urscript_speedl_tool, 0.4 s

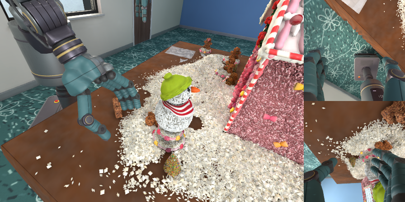R -100 380 375, 49 86 -16, 41 -6 91, 127, tips 0 -78 232, 37 77 235, 0 77 234, -37 77 235. L -68 224 1472, 0 100 0, 17 0 -98, 202, tips 0 120 232, 37 -117 234, 0 -117 234, -37 -117 234. Camera 1307, 4 62 78, 100 -6 0

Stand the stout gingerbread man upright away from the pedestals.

speedl(in_tool([0.038, 0.075, -0.018, 0.12, 0.05, 0.21]), a=5) # right
rq_move(88) # right
set_thumb([0.000, 0.000, 0.000]) # right
set_index([0.000, 0.000, 0.000]) # right
set_middle([0.000, 0.000, 0.000]) # right
set_ring([0.000, 0.000, 0.000]) # right
speedl(in_tool([-0.002, -0.003, -0.001, 0.00, 0.00, 0.00]), a=5) # left
rq_move(0) # left
set_thumb([0.000, 0.000, 0.000]) # left
set_index([0.000, 0.000, 0.000]) # left
set_middle([0.000, 0.000, 0.000]) # left
set_ring([0.000, 0.000, 0.000]) # left
